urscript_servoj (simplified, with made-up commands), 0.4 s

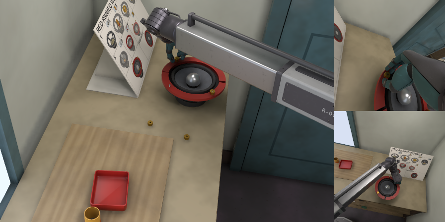R joints 20 85 320 -37 -90 98, 761 -380 116, -1 -1 -100, -45 -89 1, 24, tips 15 28 122, 24 67 123, 6 67 123, -9 31 79, -19 32 70. Torso joints 703. Base. Camera 383 818 1059, 23 -68 -70, -92 -37 7
servoj([0.3476, 1.4848, 0.320, -0.6521, -1.5761, 1.7177])
rq_move(190)
set_thumb([0.015, 0.028, 0.122])
set_index([0.024, 0.067, 0.123])
set_middle([0.006, 0.067, 0.123])
set_ring([-0.009, 0.031, 0.079])
set_little([-0.019, 0.032, 0.070])
set_torso([0.703])
set_base([0.000, 0.000, 0.0000])

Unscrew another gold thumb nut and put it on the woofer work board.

servoj([0.3474, 1.4851, 0.321, -0.6524, -1.5773, 1.7158])
rq_move(219)
set_thumb([0.015, 0.033, 0.122])
set_index([0.024, 0.061, 0.122])
set_middle([0.006, 0.060, 0.123])
set_ring([-0.009, 0.031, 0.078])
set_little([-0.018, 0.032, 0.070])
set_base([0.000, 0.000, -0.0001])
